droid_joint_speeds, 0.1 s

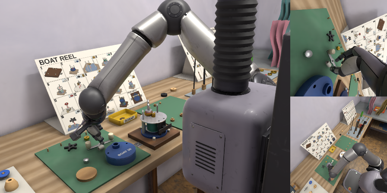R joints 139 -8 49 105 -83 -64 96, 447 55 40, -3 -34 -94, 100 -8 -1, 10, tips 13 23 104, 13 55 106, 5 37 63, -9 34 56. Torso joints 596. Base. Camera -158 409 429, 69 -64 -35, -69 -72 -5

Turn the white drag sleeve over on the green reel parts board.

[-0.05, -0.03, -0.03, 0.00, -0.05, 0.03, 0.07, 0.88, 0.000, 0.000, 0.000, 0.000, 0.000, 0.000, 0.000, 0.000, 0.000, 0.000, 0.000, 0.000, 0.000, 0.000, 0.000, 0.00]
